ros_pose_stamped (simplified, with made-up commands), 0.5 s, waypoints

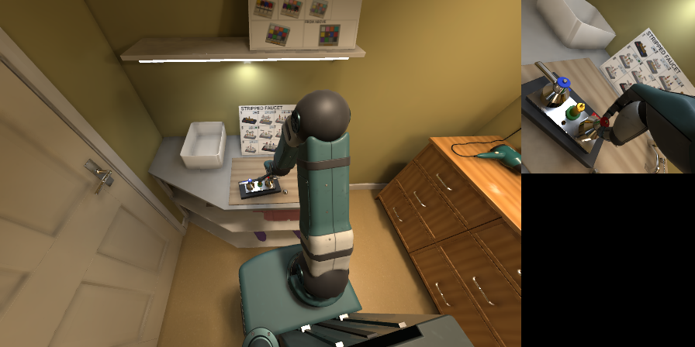R 535 -1 109, 0 -5 -100, 100 4 0, 6, tips 13 31 124, 16 61 125, 7 44 63. Base. Head -12 52. Camera 14 157 821, 61 -13 -78, -21 -98 0
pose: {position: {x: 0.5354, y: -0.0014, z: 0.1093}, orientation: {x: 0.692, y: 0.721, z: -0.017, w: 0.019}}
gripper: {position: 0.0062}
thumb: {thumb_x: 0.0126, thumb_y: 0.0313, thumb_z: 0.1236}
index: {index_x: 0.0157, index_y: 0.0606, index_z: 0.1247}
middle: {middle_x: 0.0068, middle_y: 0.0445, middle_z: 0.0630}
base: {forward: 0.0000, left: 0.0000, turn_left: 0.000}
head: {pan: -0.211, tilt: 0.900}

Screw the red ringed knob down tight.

pose: {position: {x: 0.5349, y: -0.0034, z: 0.1092}, orientation: {x: 0.776, y: 0.628, z: 0.047, w: -0.039}}
gripper: {position: 0.0000}
thumb: {thumb_x: 0.0197, thumb_y: 0.0492, thumb_z: 0.1176}
index: {index_x: 0.0186, index_y: 0.0446, index_z: 0.1190}
